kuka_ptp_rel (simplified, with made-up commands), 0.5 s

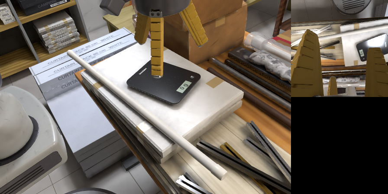R joints 37 17 93 70 -41, 373 -237 387, 0 0 -100, -6 100 0, 101. Torso joints 515. Camera 104 -540 664, 41 61 -68, 75 -65 -13

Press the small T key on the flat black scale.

PTP_REL {A1 -12.58, A2 10.20, A3 -4.43, A4 -6.10, A5 -7.90}
GRIP(60.6)
